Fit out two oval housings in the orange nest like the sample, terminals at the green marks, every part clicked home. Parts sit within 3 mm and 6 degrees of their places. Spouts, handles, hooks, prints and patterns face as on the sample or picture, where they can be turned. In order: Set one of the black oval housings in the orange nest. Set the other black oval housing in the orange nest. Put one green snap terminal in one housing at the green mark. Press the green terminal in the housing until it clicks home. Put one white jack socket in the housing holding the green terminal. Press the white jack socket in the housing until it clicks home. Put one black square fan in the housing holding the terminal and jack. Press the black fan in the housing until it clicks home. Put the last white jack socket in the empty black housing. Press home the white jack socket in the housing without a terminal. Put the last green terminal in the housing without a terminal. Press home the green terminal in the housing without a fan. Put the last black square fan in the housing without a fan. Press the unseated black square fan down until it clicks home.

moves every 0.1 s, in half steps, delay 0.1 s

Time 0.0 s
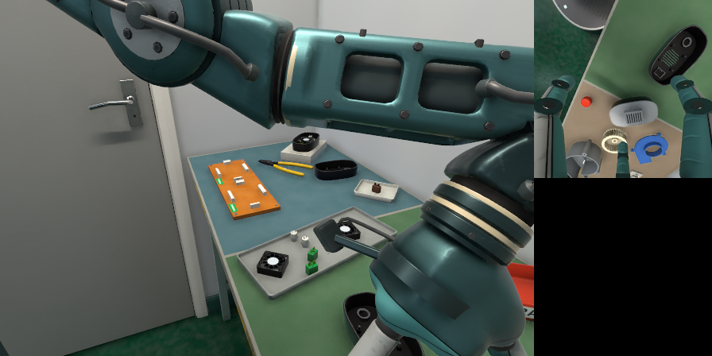C526 R527573291500600500594500533148t500416653i573542653m427542653e483499315

hold
R505504504500508496500
R513510511502522490500
R522516521502538484500
R528520528501554479500
R532520535500564477500
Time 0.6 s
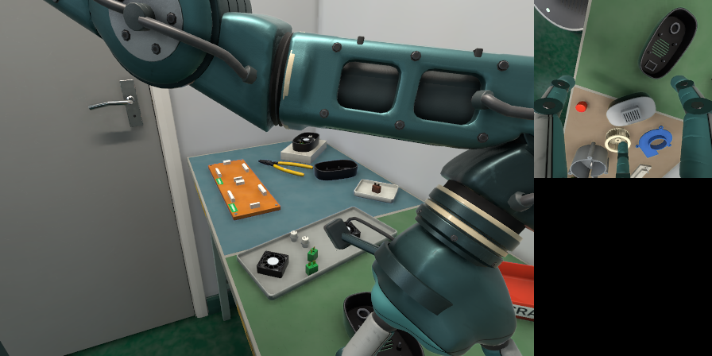C526 R531576294508600500599492514148t500416653i573542653m427542653e482499315

R532518540502572477500
R525516546503576480500
R518510548506578483500
R509506550509578488500
R501500554509580493500
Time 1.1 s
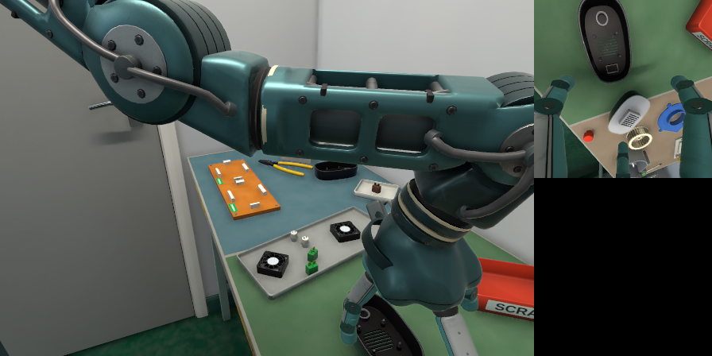C526 R538580305523597491584476451148t500416653i573542653m427542653e477506318

R491496559511578500500
R484492560513578505500
R479490562514578508500
R472490562515578510500
R469490565513578511500
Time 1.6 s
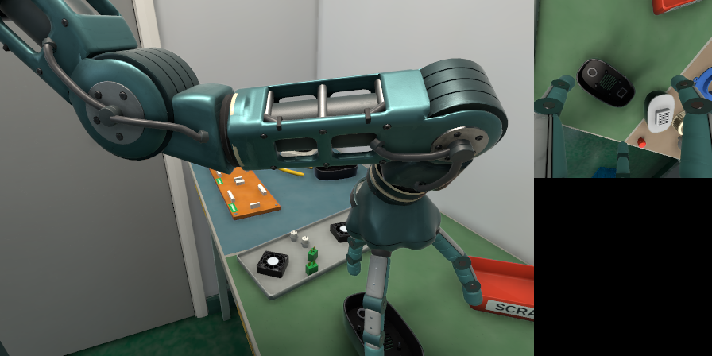C526 R534578321512598488532484406148t500416653i573542653m427542653e469516324

R469490565513580511500
R469492565512580507500
R467492565510580502500
R467492565508578501500
R466490562509578499500
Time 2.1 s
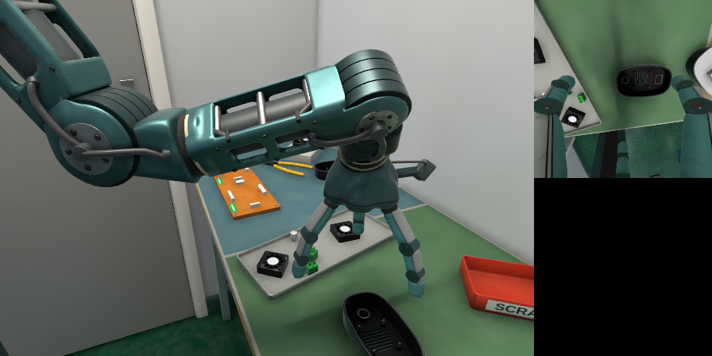C526 R526576338500600494463495407148t500416653i573542653m427542653e456526331

R468490556509572499500
R473492550507562498500
R479494539503548497500
R486496527501534498500
R492498514502520501500
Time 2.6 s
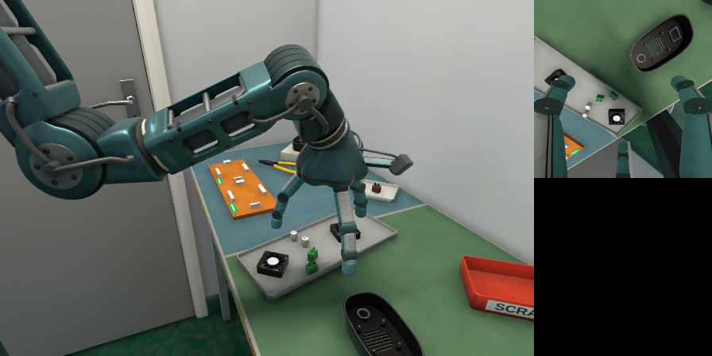C526 R519573351500600500420500440148t500416653i573542653m427542653e442532336

R498500506
hold
hold
R498498499
R498488499e498488499
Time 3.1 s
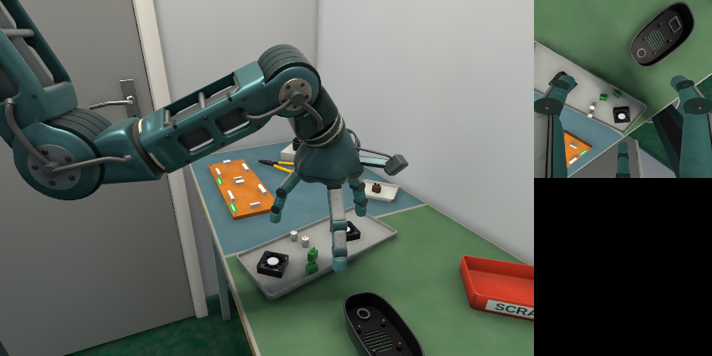C526 R518573352500600500416500445148t500416653i573542653m427542653e440532337

R500472500e500472500
R502456501e500460500
R500450500e502456501
R500450500e500456500
R500460500e498458499
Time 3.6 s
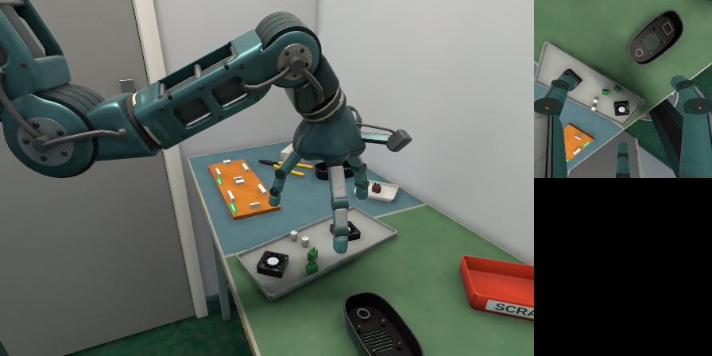C526 R518564352500600500416500445148t500416653i573542653m427542653e440525337

R500476500e496466500
hold
hold
hold
hold
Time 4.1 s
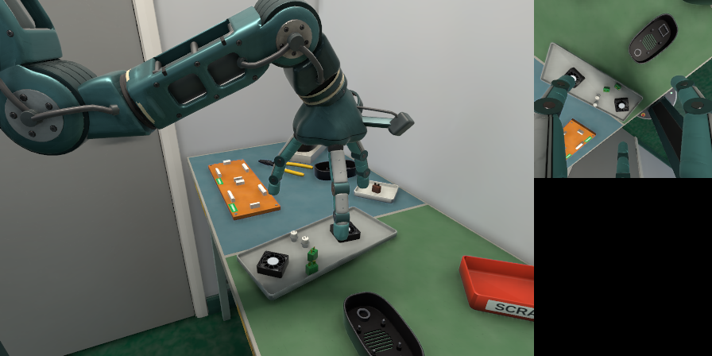C526 R518560352500600500416500445148t500416653i573542653m427542653e440519337

hold
B503500503
B512500513
B525501527
B538501541
R510506508 B548502552
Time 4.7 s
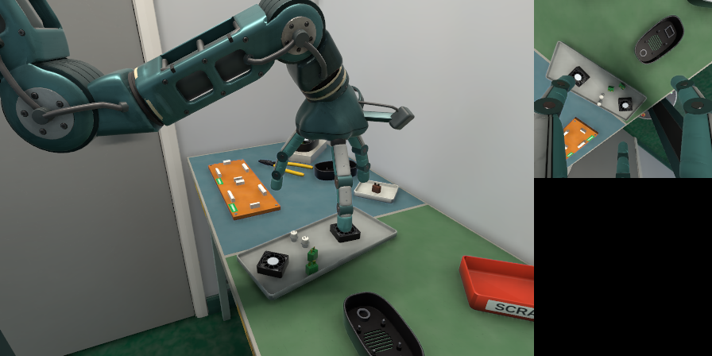C526 R521559358500600501418501442148t500416653i573542653m427542653e444519340

B557503561
B563504568
B566504570
B566504570
B562504567
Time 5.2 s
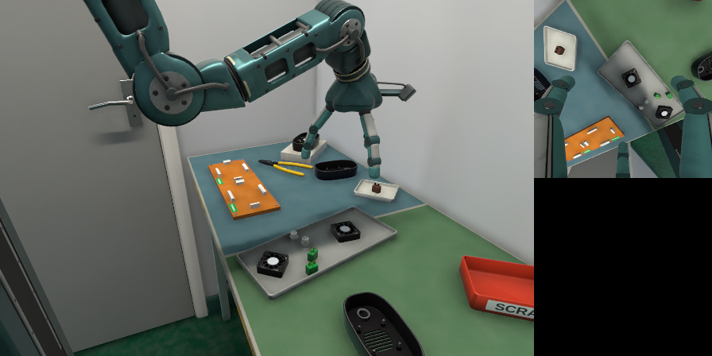C526 R539560398500600500433500426148t500416653i573542653m427542653e467519364

B557504561
B548503551
B538502538
B525501525
R497496492501500498500 B512501512
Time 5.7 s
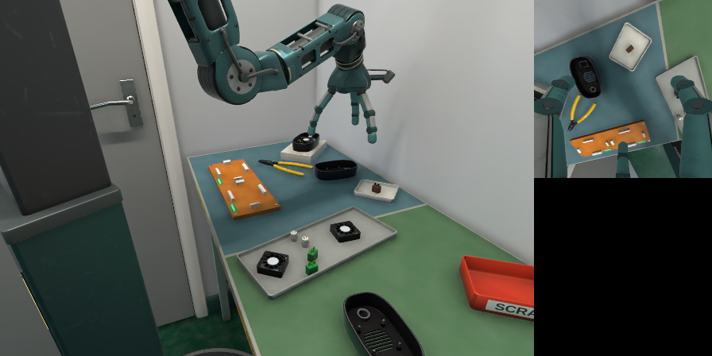C526 R547560439499600500450499413148t500416653i573542653m427542653e483519389

hold
hold
hold
hold
hold
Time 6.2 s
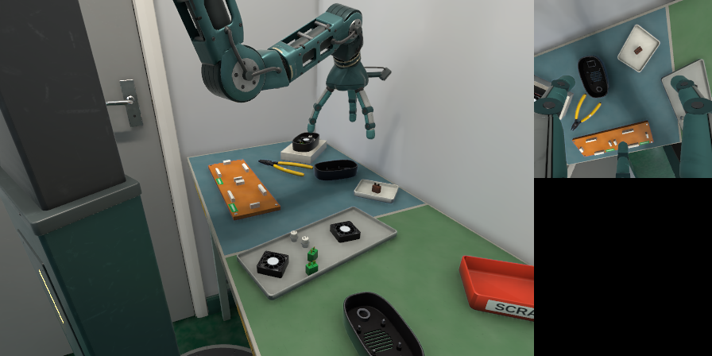C526 R547559441500600500452500413148t500416653i573542653m427542653e485519392

hold
hold
hold
R495512509500498500500t500502500i499499500m501499500 B500500500
R493528523500496500500t500507500i494497500m506497500
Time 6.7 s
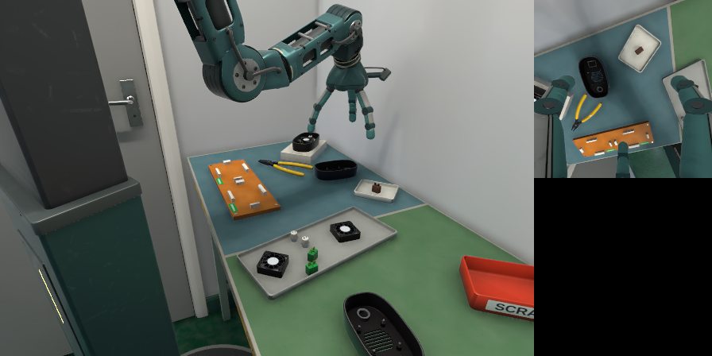C526 R547560442500600500452500412148t500416653i573542653m427542653e485519392

R490544537500492500500t500512500i490494500m510494500
R487552546500488500500t500511500i490494500m510494500
R484558549500486500500t500508500i491495500m509495500
R484558549501486498500t500505500i491495500m509495500
R484558547503486499500t500504500i491495500m509495500
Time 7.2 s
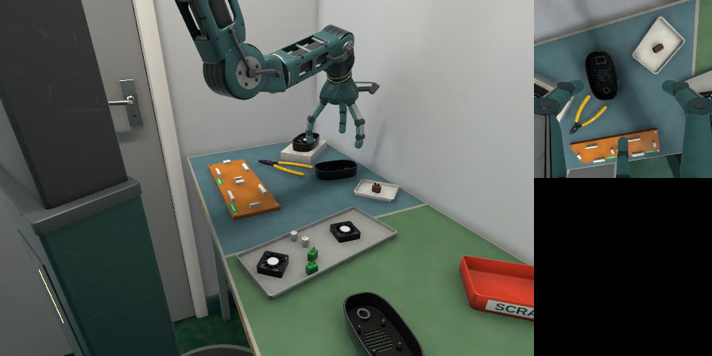C526 R544571451500600499459499409124t500430653i561535653m439535653e485518395

R488554544502488501500t500506500i497498500m503498500
R491542535500492500500t500507500i497498500m503498500
R493528525t500504500i499500500m501500500
Rt500502500i490494500m510494500
R497504503t500498500i499499500m501499500
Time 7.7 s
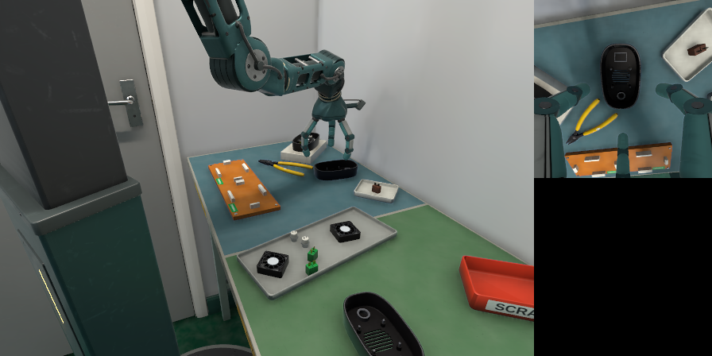C526 R541583462500600499467499406107t500438653i553531653m447531653e487516401

Rt500503500i499500500m501500500
R500500500t500510499i491495499m509495499
Rt500502500i501500500m499500500
Rt500500499
Rt500497500
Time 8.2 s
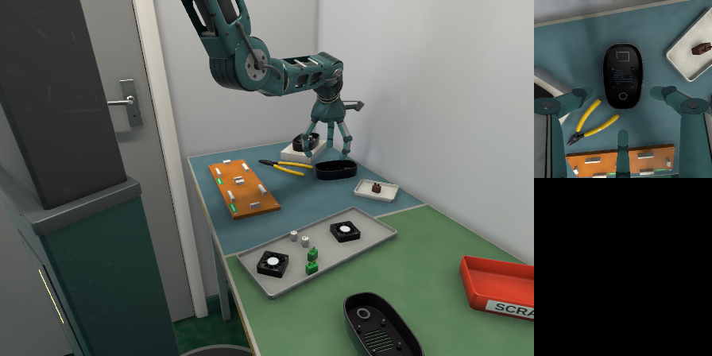C526 R541584462500600500467500406090t500444652i545526653m455526653e487516401

hold
R501502498
R501518498502498501500t500501500
R503538499
R502552501
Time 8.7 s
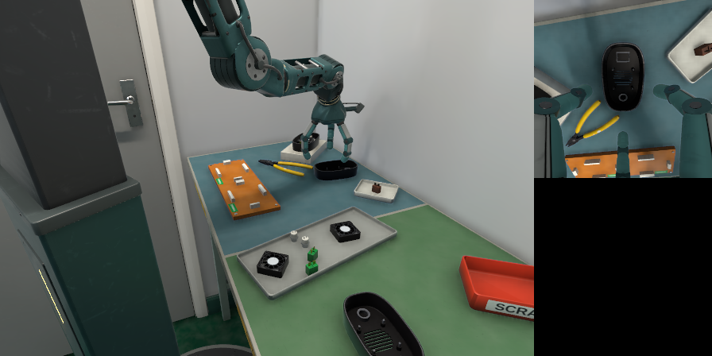C526 R541586462500600500468500405100t500441652i550529653m450529653e488516401

R502552501
R500542500
R500528500
R500514500
hold
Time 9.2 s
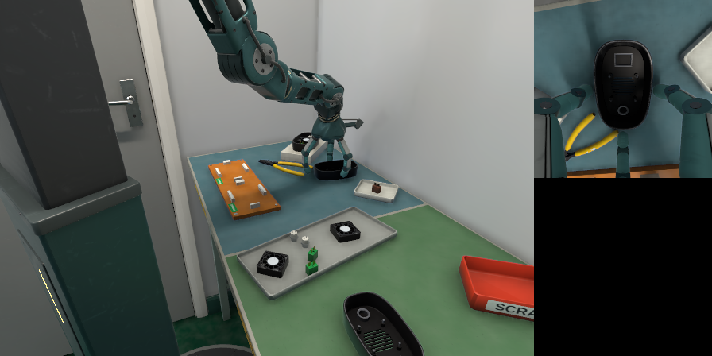C526 R541597462500600500468500405100t500442652i550529653m450529653e491514404

hold
Rt500502500i499499499m501499499
Rt500508500i494496499m506496499
Rt500511500i490494500m510494500
Rt500501500i498499500m502499500
Rt500503500i494496500m506496500
Rt500507499i490494499m509495499
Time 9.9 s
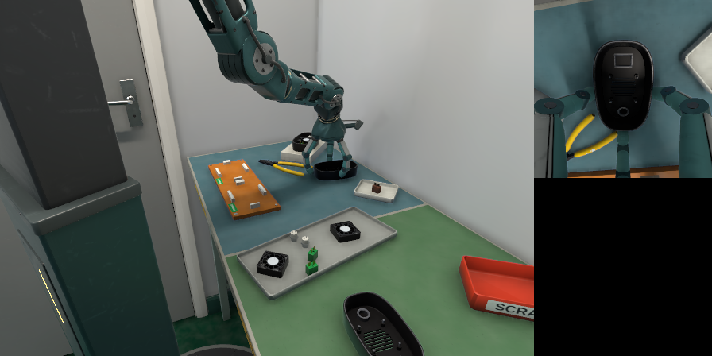C526 R541597462500600501468500405086t500449652i545526653m457525653e491514404

Rt500510499i488493498m511494498
Rt500512499i487492498m510494498
Rt500512499
Ri487492498
Ri487492498m506496499
R500496500
R500476500
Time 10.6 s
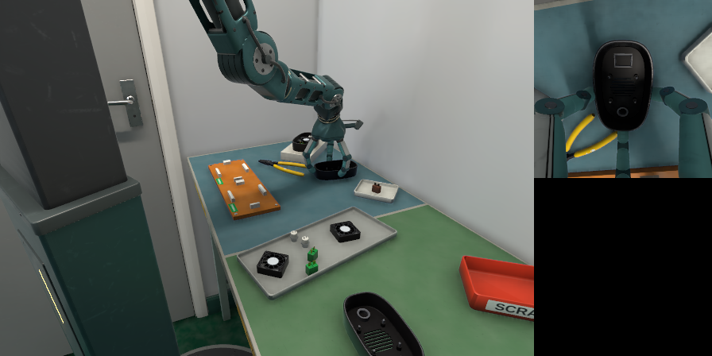C526 R541597462500600501468501405079t500450652i543525652m463522652e491514404

R500450500
R498418499498496499500
R492402499497488497500i488491498m506495499
R476418502490464492500i488491498m506495499
R461450502484438485500i488491498m506495499
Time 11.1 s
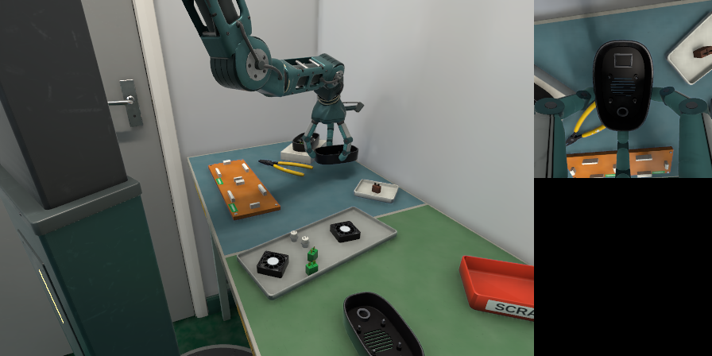C526 R541582462501600500471500404079t500450652i543525652m463522652e487516400

R453476506483424483500i488491498m506495499
R455486506486422482500i488491498m506495499
R456492509487422482500i488491498m506495499
R456494509489422483500i488491498m506495499
R458496510491422484500i488490498m506495499
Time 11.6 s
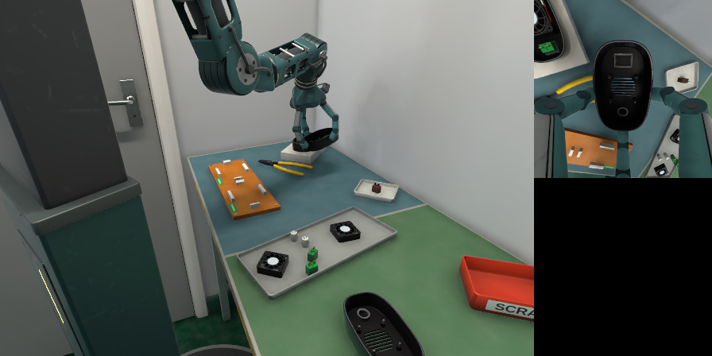C526 R530574463520598493532487406079t500450652i543525652m463521652e482518400

R460496510490422486500i488490498m505495499
R458498510490422486500i488490498m505495499
R458498510493422485500i488490498m505495499
R459500508493422485500i488490498m505495499
R459500508492422486500i488490498m505494499
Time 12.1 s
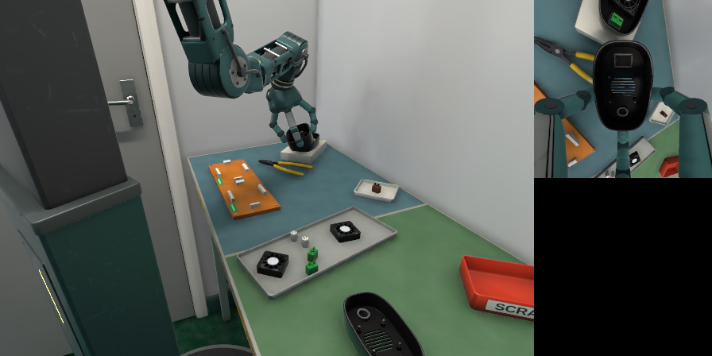C526 R520573466535594505582472450079t500450652i543525652m463522652e477519399

R459500508493422485500i489490498m505494499
R458502510493420485500i489490498m505494499
R460502510494420483500i489489498m505494499
R460502510494422483500i489489498m505494499
R458502510494424483500i489489498m505494499
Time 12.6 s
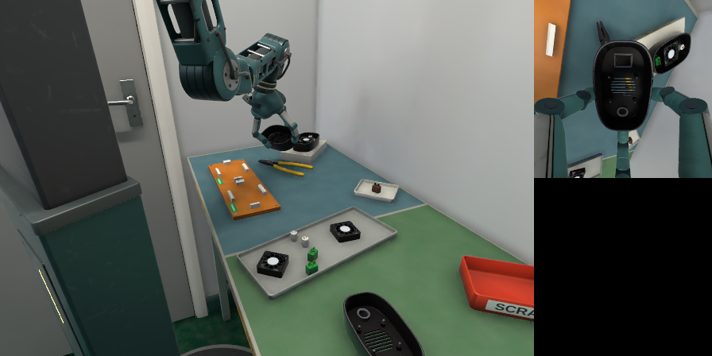C526 R509573469537589526589458517079t500450652i543525652m463522652e473520398

R458502510492422482500i489489498m505494499
R458502510492422482500i489489498m505494499
R458502510491422484500i489489498m505494499
R458502510491422484500i489489498m504494499
R460502510490422486500i489489498m504494499
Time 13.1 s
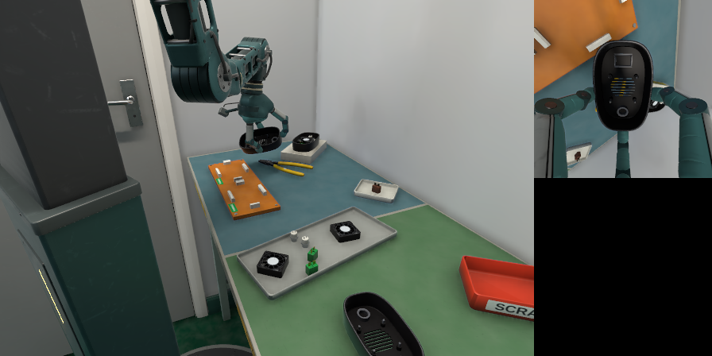C526 R498574472526586543549450571079t500450652i543525652m463522652e470520397

R460502510490422486500i489489498m504494499
R460502510488422487500i489489498m504494499
R458504510486422486500i489489498m504494500
R458504510484422485500i489489498m504494500
R456506509480422486500i489489498m504494499
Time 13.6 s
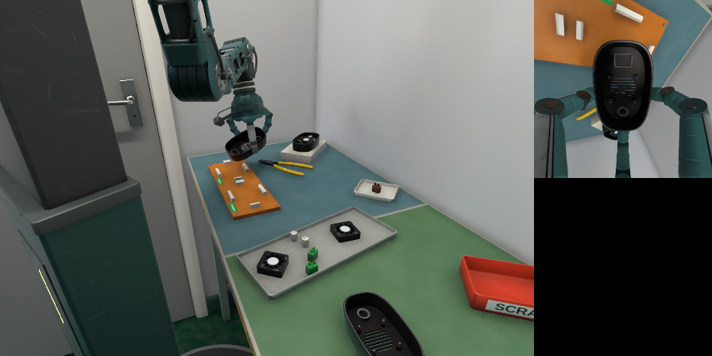C526 R487575474505589545484456588079t500450652i543525652m463522652e468520399

R456508509478424485500i489489498m504494499
R455508511476426485500i490489498m504494499
R456510509474426484500i490489498m504494499
R456508509472426483500i490489498m504494499
R457510507470430482500i490489498m504494499
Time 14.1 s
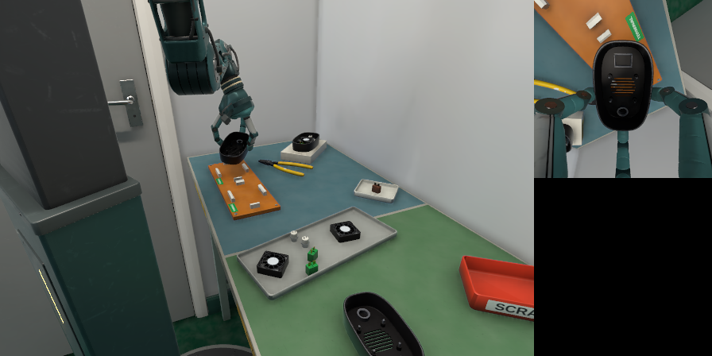C526 R475577476493597525425478563079t500450652i543525652m463522652e464518407

R461518507472438483500i490489498m503494499
R471526504478450485500i490489498m503494499
R483532500486470491500i490488498m503494499
R494532500495488496500i490488498m503494499
Ri490488498m503494499
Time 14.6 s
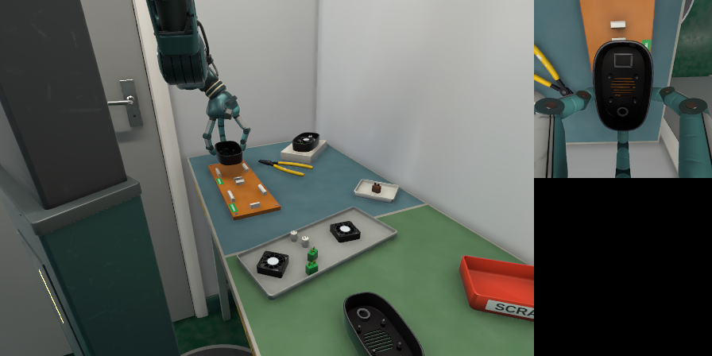C526 R467582477500600501402500521079t500450652i543525652m463522652e458514416

R500506500i490488498m503494499
R500500500i490488498m503494499
Ri490488498m503494499
Ri490488498m503494499
R500500500499498502500i490488498m503494499
Ri490488498m503494499
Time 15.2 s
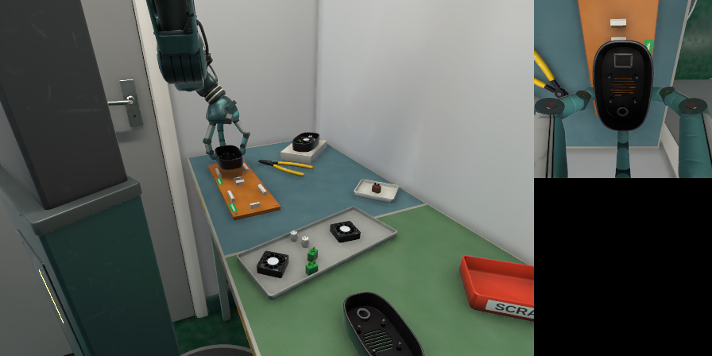C526 R466585477500600501402500520079t500450652i543525652m463522652e458514416

R502500501500500500500i490488498m503494499
Ri490488498m503494499
Ri490488498m503494499
R500500500i490489498m503493499
R504510500500498500500i490489498m503493499
R508522501500496500500i490489498m503493499
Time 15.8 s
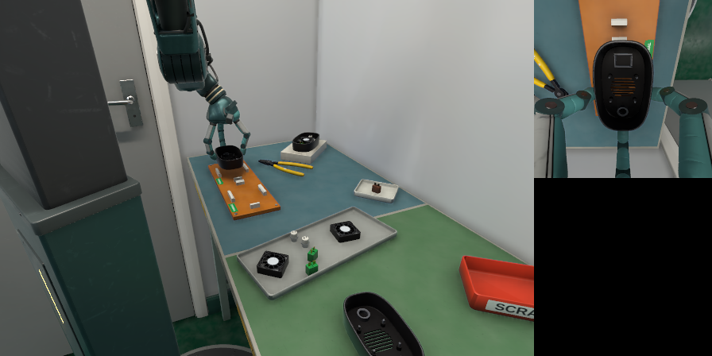C526 R467585477500600500402500520079t500450652i543525652m463522652e458514416

R506528500i490489498m503493499
R502526501i490489498m502493499
R500522500i490489498m502493499
R500518500i490489498m502493499
R500516500i490489498m502493499
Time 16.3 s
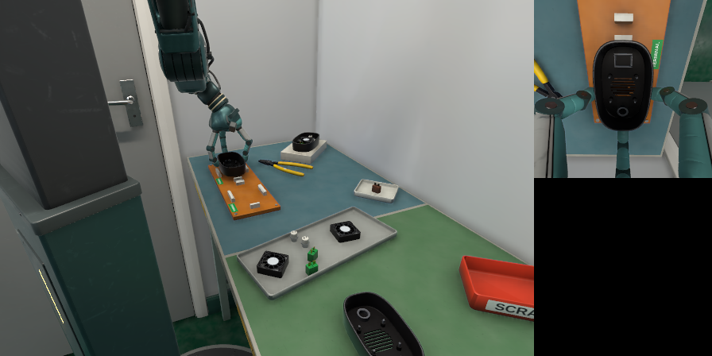C526 R468591477500600500402500518079t500450652i543525652m463522652e458513418

R500514500i490489498m502493499
Ri490489498m502493499
R500502500t500508499i493492499m502495500
Rt500503500i497497500m501498500
Rt500499500i501500500m499500500
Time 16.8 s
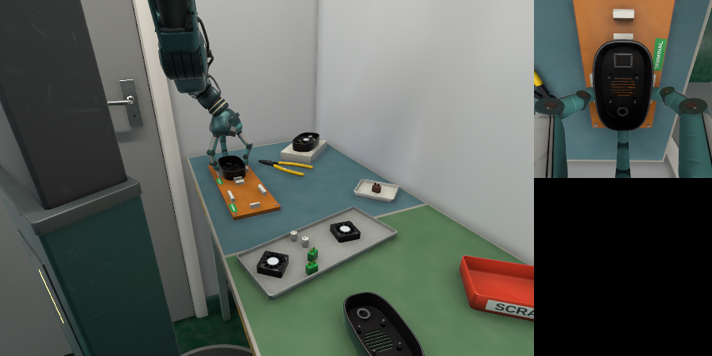C526 R468594477500600500402500518080t500449652i544525652m462522652e458512419

Rt500499500m499501500
Rt500498500i501501500m498501500
Rt500498500i502501500m497501500
Rt500495500i505503500m493504500
Rt500495500i505503500m491505500
Rt500497500i502501500
Rt500501500
Rt500501500m498501500
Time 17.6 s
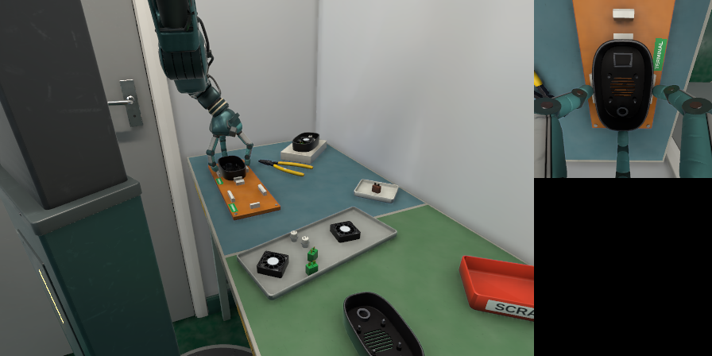C526 R468594477500600500402500518096t500442652i549528652m453527652e458512419

hold
hold
R500476500
R501448498
R507426494506508502500
R514422486512522502500t500499500i501501500m498501500
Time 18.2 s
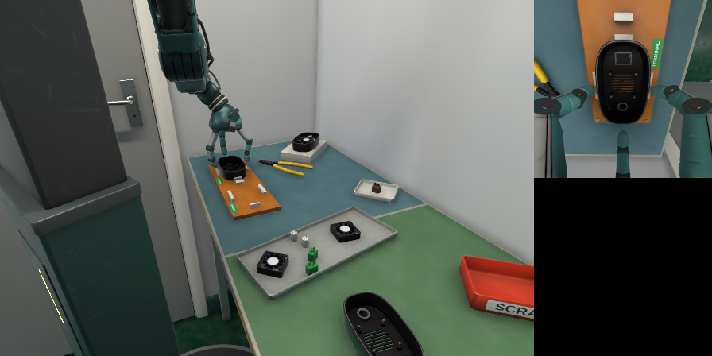C526 R468589477500600501402500518096t500444652i549528652m452528652e458513417

R525446473524542505500
R535480458532560506500
R543498448536570507500
R544500446536574507500
R542496445535574505500
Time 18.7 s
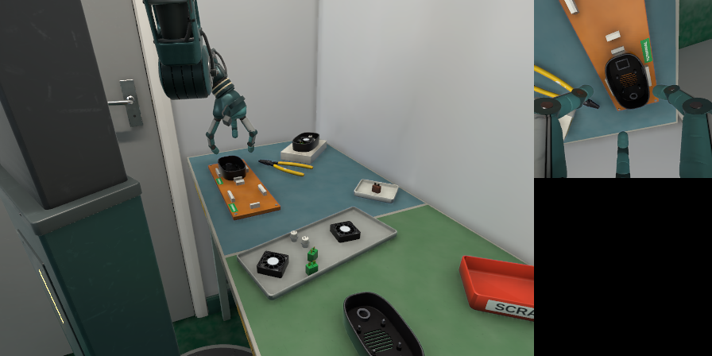C526 R474578470500597523417488554098t500443652i550529652m450529652e462520400

R540494445532574501500
R540492445530574499500
R538490444530576499500
R536490443529576498500
R535492442526576495500
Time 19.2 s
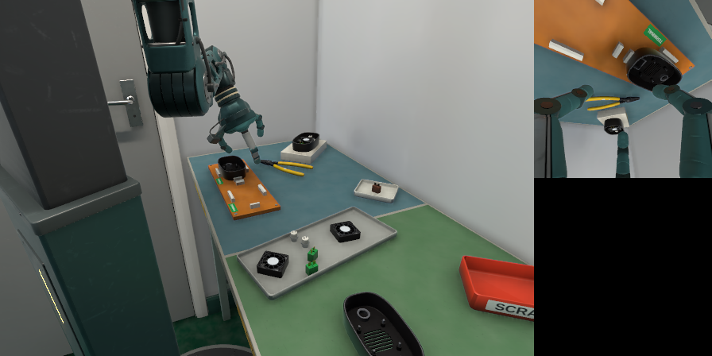C526 R485576456523587544466465587098t500443652i550529652m450529652e463523380

R534494444522576491500
R532494444522578491500
R530496443521578491500
R530498443519578488500
R531498441518578487500
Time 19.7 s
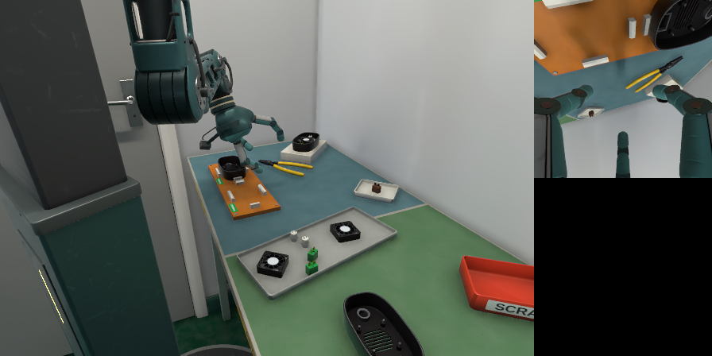C526 R495574441556575534524446581098t500443652i550529652m450529652e463522370

R530498438518578487500
R530498438519578488500
R531498439519580490500
R532498437519580490500
R534496438519578490500
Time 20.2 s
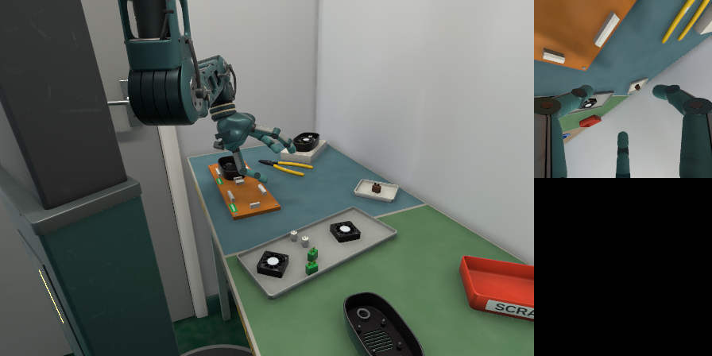C526 R503573424576565497561431539098t500443652i550529652m450529652e462522367

R534496438518578492500
R534496438520578493500
R532498437521578491500
R530500437521576491500
R531498435521576491500
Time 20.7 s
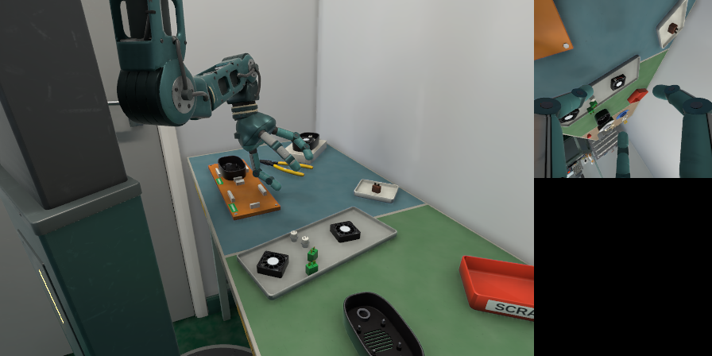C526 R512573406564564457562424480098t500443652i550529652m450529652e458522368

R531498435521576489500
R532498433521576489500
R530498432524576488500
R529498430523574485500
R528498427523574485500
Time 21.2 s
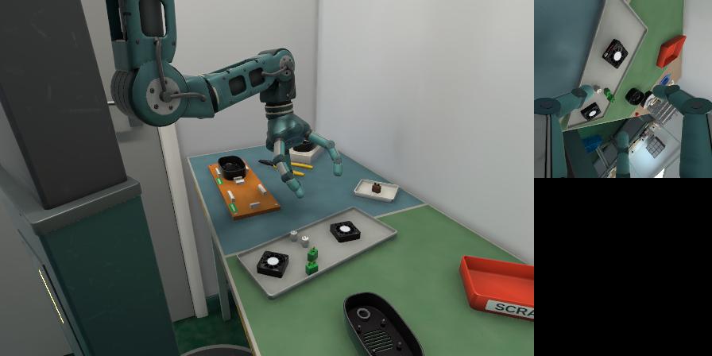C526 R519572388531571437524430433098t500443652i550529652m450529652e454522371

R524500426522574482500
R522500425522574482500
R519502426522574481500
R521502429522574481500
R518504430522574481500
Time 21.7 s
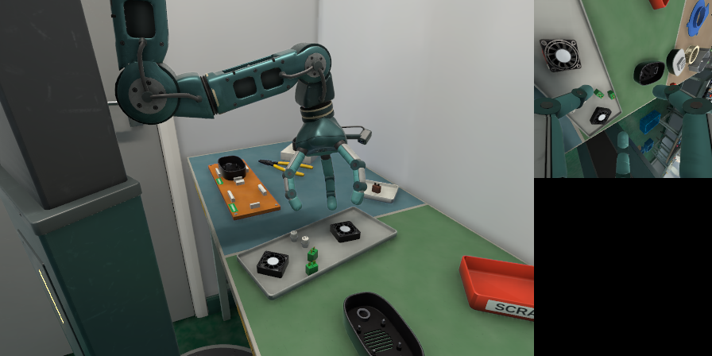C526 R524573369500582443463447424098t500443652i550529652m450529652e453522376

R515506431520574480500
R515506433521574478500
R515506433523572479500
R515506433524572477500
R513508430522572476500
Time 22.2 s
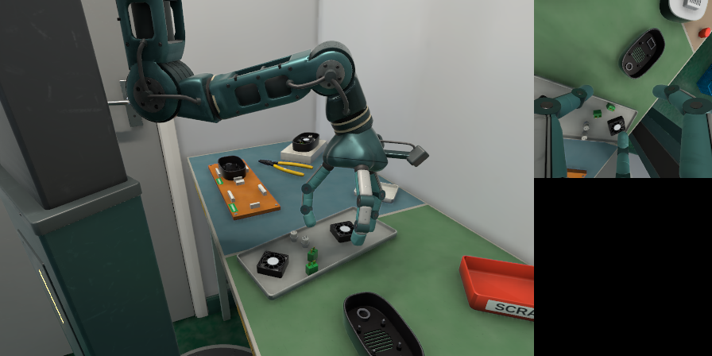C526 R528575352485593468414472458098t500443652i550529652m450529652e457522380

R512508428522570476500
R510508427522568476500
R508514433519562477500
R505524442514550480500
R501530462508530486500
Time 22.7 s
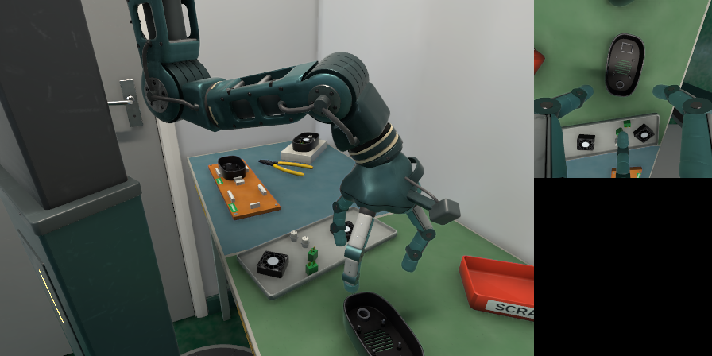C526 R531577335494600496401495515098t500443652i550529652m450529652e463523378

R499530485502514494500
R499520497
hold
hold
hold
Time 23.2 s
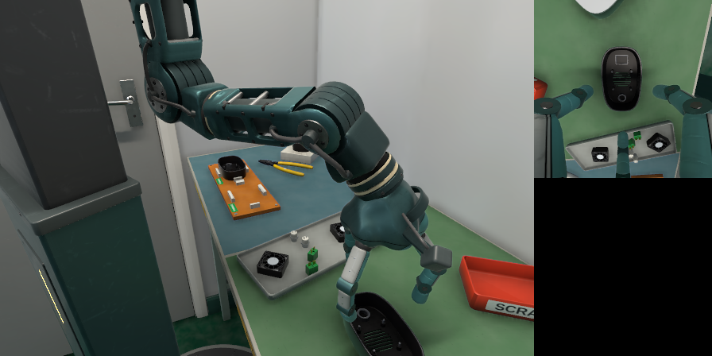C526 R531583330500600500404500530098t500443652i550529652m450529652e464523378

R500500500
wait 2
R501520503
R501540503
R501554503
R501554503
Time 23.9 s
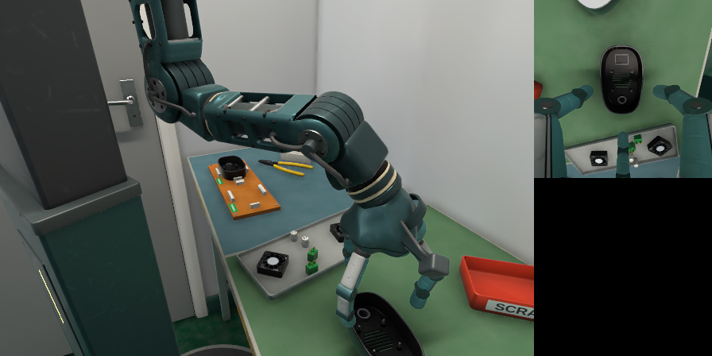C526 R531587330500600500404500529098t500443652i550529652m450529652e464523378

R501544503501498498500
R502528501
R500514500
hold
hold
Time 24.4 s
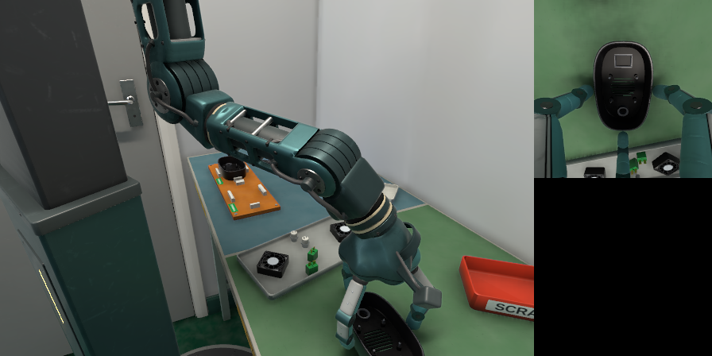C526 R532597331500600500404500528098t500443652i550529652m450529652e466522376

Rt500503500i497499500m503498500
Rt500509500i493496500m508496500
Rt500501500i498499500m502499500
Rt500504500i494496500m506496500
Rt500508499i489494499m510494499
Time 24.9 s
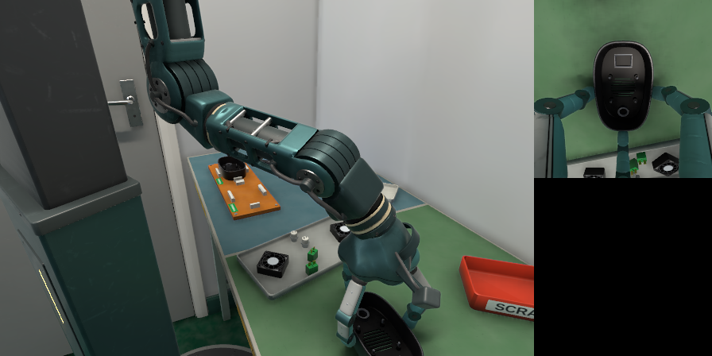C526 R532597331500600500404500528089t500447653i546527652m455526652e465523377

Rt500511499i487493499m513493499
hold
Rt500512499i487492498m508496499
hold
Ri487492498
Ri487492498
R500496500
R500476500
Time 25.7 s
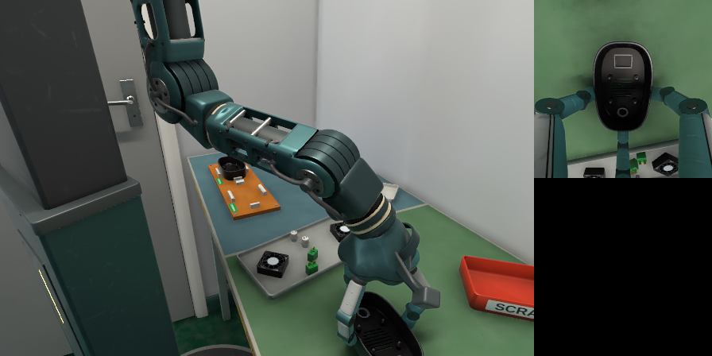C526 R532597331500600500404500528080t500450652i543525652m462522652e465523377

R500450500
R500420504499494502500
R502404511497486503500
R501422530489462507500
R500456551484438509500
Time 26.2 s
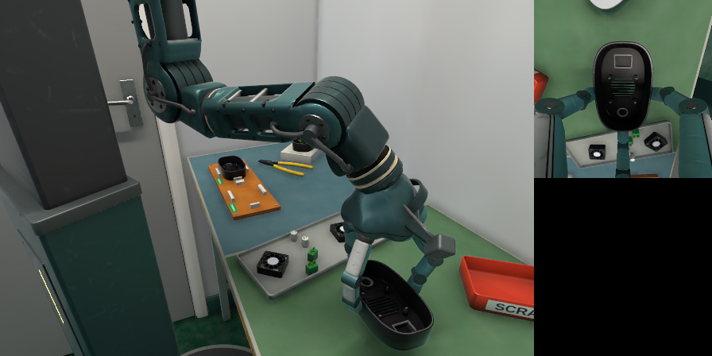C526 R532580332499600498402500521080t500450652i543525652m462522652e464523378

R501480560480424507500i487491498
R503488559480422507500i487491498
R505492555481422506500i487491498
R506494553481422504500i488491498
R506494552483422500500i488491498
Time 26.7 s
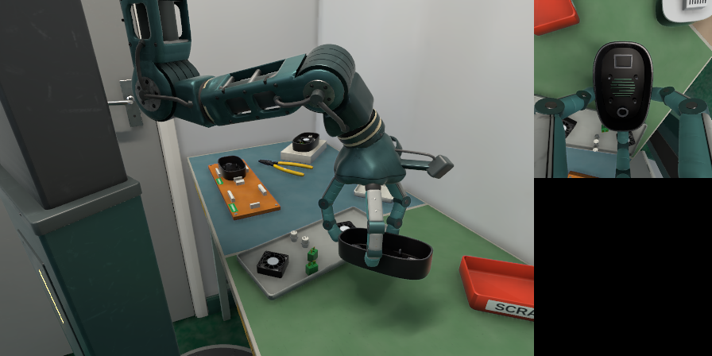C526 R533575346501598479411491456080t500450652i543525652m462522652e458522381

R506494552484420498500i488491498
R506494552484420498500i488490498
R504494551484422498500i488490498
R502494550486422497500i488490498
R501496549486420497500i488490498
